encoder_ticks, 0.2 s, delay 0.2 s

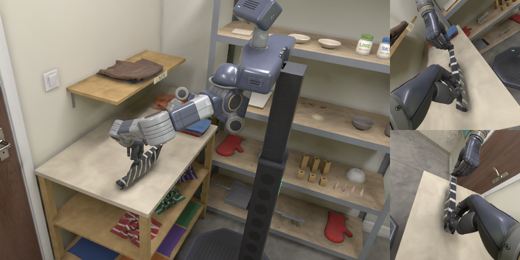R joints -49 15 31 97 19 -84 -46, 415 31 970, 1 1 -100, 41 91 1, 0, tips 16 41 122, 21 55 125, 4 54 125, -13 51 122, -27 53 109. L joints 62 83 -118 83 -52 50 94, 435 245 970, 0 0 -100, -10 100 0, 0, tips 16 -41 123, 22 -55 125, 4 -54 125, -12 -50 121, -28 -51 109. Torso joints 730. Base. Camera -208 1265 1837, 30 -81 -50, -92 -39 7
1486,2221,2403,3151,2268,1094,1522,0,16,41,122,21,55,125,4,54,125,-13,51,122,-27,53,109,2756,2988,702,2994,1459,2613,3119,0,16,-41,123,22,-55,125,4,-54,125,-12,-50,121,-28,-51,109,730,0,0,2048

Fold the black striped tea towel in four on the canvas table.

1491,2313,2401,3228,2223,940,1559,0,16,47,120,21,51,123,5,52,124,-12,51,121,-27,53,109,2830,3114,737,3133,1495,2584,3244,0,16,-48,121,21,-50,123,5,-51,124,-12,-50,121,-28,-52,109,731,0,0,2048
